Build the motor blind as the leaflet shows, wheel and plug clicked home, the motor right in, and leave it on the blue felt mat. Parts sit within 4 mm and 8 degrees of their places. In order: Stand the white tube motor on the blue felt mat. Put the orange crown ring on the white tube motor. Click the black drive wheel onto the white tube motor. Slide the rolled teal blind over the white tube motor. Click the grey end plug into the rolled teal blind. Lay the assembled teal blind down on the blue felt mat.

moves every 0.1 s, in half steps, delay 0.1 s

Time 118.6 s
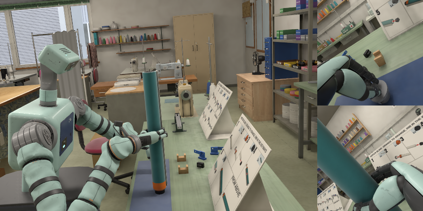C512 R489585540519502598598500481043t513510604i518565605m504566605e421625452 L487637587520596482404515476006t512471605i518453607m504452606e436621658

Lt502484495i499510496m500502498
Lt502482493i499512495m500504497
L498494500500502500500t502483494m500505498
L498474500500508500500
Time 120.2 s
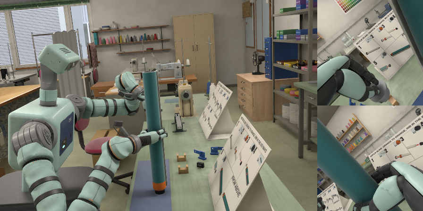C512 R489585540519502598598500481043t513510604i518565605m504566605e421625452 L488579582512597479405518526003t512469604i518454606m503452605e456583659

L500388488502528498500m501506497e520436472
L500388488502528498500e520436466
L502390486502526498500e516436466
L502390486500526498500e512432462
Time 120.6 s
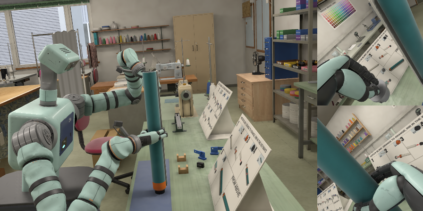C512 R489585540519502598598500481043t513510604i518565605m504566605e421625452 L488555579508597479413518546003t512469604i518454606m503452605e461567653

L500388488500526498500e510434456
L500390488502526498500e506430450
L502392486502526498500e500426448
L500406476502526498500e500436442
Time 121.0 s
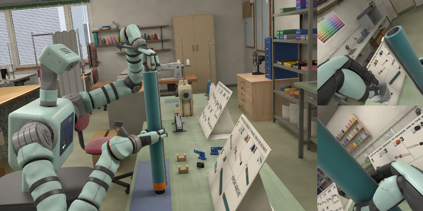C512 R489585540519502598598500481043t513509604i518565605m504566605e421625452 L489531576504598479424517563003t512469604i518454606m504452605e462551643

Re504500498 L500428466502524496500e500450436
L500460448502524496500e504472436
L500486432502526498500e508492432
L500498426502526498500e508500430
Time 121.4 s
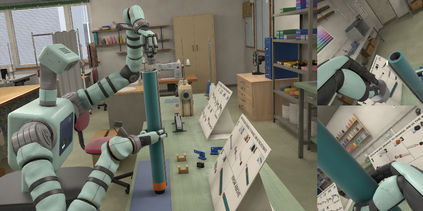C512 R489585540519502598598500481043t513510604i518565605m504566605e421625452 L489515568501598480439517577003t512469604i518454606m504452605e462539630

L498504424500526498500e508504426
L496504422500526498500
L496502424502524496500
L496504436502520496500
